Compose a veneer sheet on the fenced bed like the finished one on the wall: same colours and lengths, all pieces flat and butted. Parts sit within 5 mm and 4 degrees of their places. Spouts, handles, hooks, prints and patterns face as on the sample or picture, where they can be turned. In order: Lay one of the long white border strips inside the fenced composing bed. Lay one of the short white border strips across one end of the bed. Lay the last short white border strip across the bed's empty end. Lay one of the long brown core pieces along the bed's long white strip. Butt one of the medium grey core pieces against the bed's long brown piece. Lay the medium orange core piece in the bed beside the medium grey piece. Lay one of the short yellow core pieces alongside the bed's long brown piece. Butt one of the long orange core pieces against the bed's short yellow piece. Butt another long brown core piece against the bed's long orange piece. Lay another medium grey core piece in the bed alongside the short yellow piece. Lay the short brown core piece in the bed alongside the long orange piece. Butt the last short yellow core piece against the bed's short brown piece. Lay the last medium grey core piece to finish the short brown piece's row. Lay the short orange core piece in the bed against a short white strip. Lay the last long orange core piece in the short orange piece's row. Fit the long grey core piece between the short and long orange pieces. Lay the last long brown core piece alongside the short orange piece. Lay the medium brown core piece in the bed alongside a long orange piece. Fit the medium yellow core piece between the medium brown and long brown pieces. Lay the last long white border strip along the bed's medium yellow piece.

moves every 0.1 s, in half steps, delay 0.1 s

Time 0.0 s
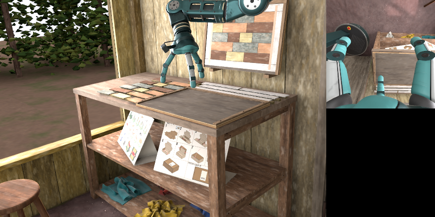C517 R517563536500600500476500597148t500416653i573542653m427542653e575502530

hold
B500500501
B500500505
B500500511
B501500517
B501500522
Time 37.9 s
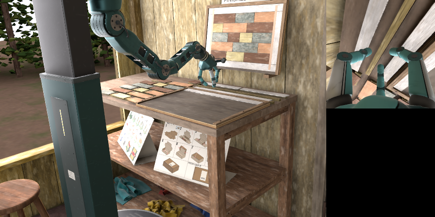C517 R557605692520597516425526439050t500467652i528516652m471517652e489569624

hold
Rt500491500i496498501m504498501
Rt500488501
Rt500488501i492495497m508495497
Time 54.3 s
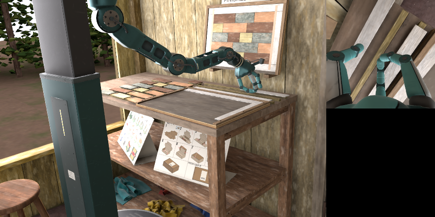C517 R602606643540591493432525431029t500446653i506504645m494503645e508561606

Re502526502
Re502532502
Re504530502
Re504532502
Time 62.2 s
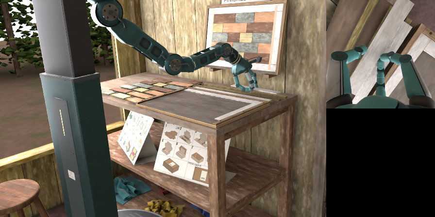C517 R596603637536593489432518429024t500455653i507504646m494504645e504560604

R423500510500460500500
R405498514500450500500
R393500515500444502500
R393498517500442502500
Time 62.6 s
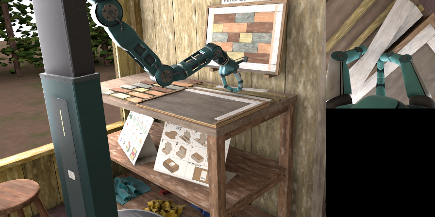C517 R579603640538593501457518412024t500455653i507504646m494504645e494570599

R395500517500442502500
R395500517500444502500
R395500517500444502500
R393500517500442502500
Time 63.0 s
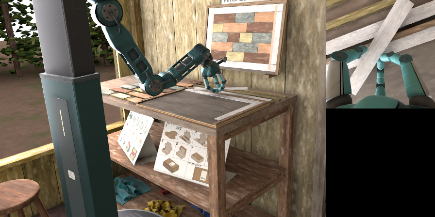C517 R557602644534593516496518402024t500455653i507504646m494504645e483578593

R395500517500442502500
R395500517500442502500
R395500517498442502500
R395500519498444502500
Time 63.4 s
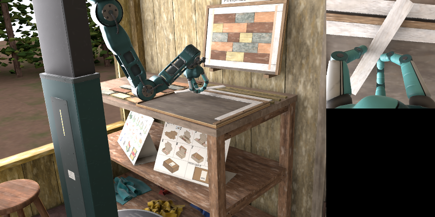C517 R534602648525593528536518409024t500455653i507504646m494504645e474582590

R397500518500446502500
R401502516500450502500
R410508509500466502500
R422516506500482502500
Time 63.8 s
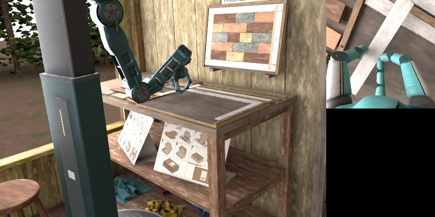C517 R513603651514593535567517428024t500455653i507504646m494504645e468584589

R448520504500492502500
R470520502
R488516501
R496512500
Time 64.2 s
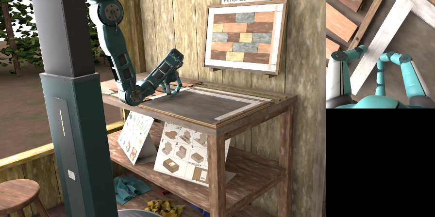C517 R503607652511593536571518432024t500455653i507504646m494504645e461586586

R500506500
hold
hold
R502504500502500500500
R502508500506498500500
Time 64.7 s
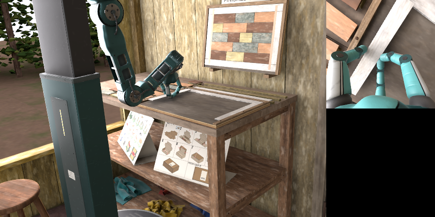C517 R502608652511593536571518432024t500455653i507504646m494504645e460586585

hold
hold
hold
Rt500495500
hold
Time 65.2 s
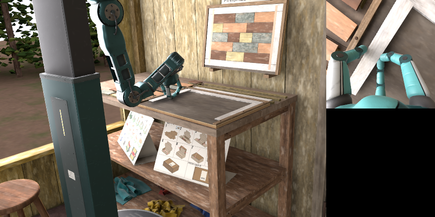C517 R503609652511592538571520433024t500455653i507504646m494504645e459587585

Rt500495500
Rt500496500
Rt500499499
hold
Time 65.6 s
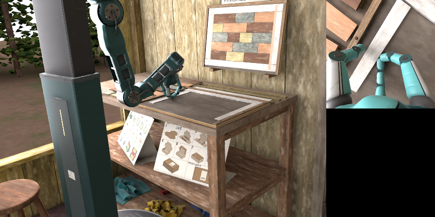C517 R503609652511592538571520433028t500448653i507504646m494504645e459587585

hold
Rt500501500
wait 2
R504500502495500510500i494496496
R506502502490500523500
R510502501488498527500
R510502501486498529500m503498498
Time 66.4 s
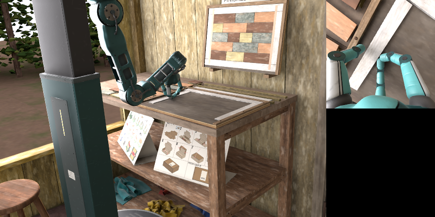C517 R503609652503594535570523432027t500450652i506504645m494504646e463586587

R510500501486498529500i494496496
R506500504486498529500
R499500510491500519500
R491500517495500508500
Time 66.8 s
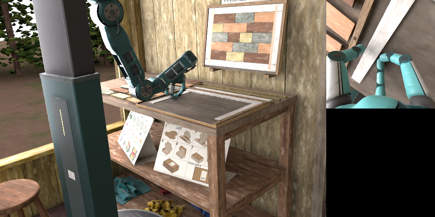C517 R504609652483595525565530430027t500450652i506503645m493504646e473582592

R488500519
R486500521
R484500521
R488500519
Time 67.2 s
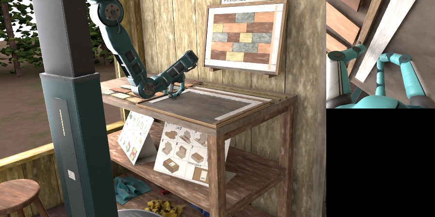C517 R502609656479595523564531430027t500450652i506503645m493504646e474581595

R493500511
R496500504
hold
hold
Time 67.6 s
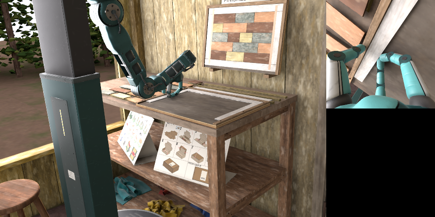C517 R500609658479595523564531430027t500450652i506503645m493504646e473582596

R500488502t500512500i512507504m484509505
R501476508t500506500i531518507m469518507
R498464526500502500500t500499500i535520507m467519506
R492460547496508498500
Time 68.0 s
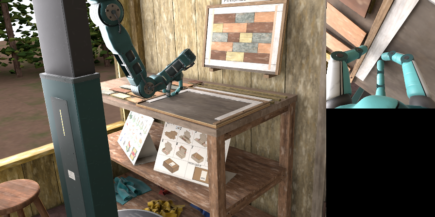C517 R500607659479595523564531430039t500457653i516509649m481511650e474581596

R487472561490518497500t500496500
R486488569485526493500i505503500
R484500570485530491500
R484502570485532491500
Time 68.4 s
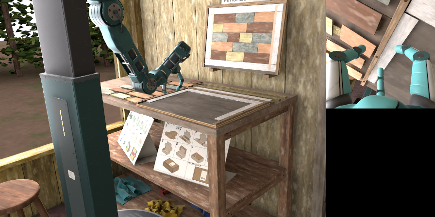C517 R498601671484597519556524421079t500452653i541524652m459524652e475579604

R485502567483534491500
R486502569483532489500
R484504570483532489500
R484506570485530491500
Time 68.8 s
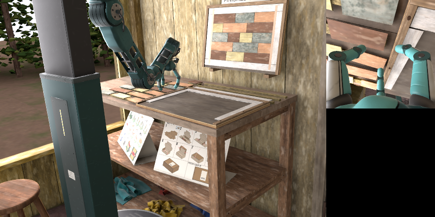C517 R495602685494599509536510407080t500452653i542524652m459524652e472575614

R486508569489524493500
R487510567494514496500
R490506553498506498500
R493502535
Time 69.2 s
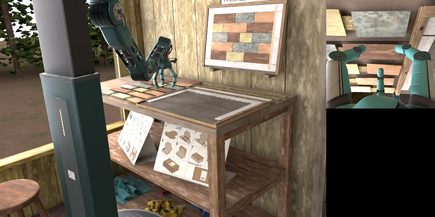C517 R492604699499600500520500402080t500452653i542524652m459524652e470569626

R495500516
R498500506
hold
R500500500500500500500
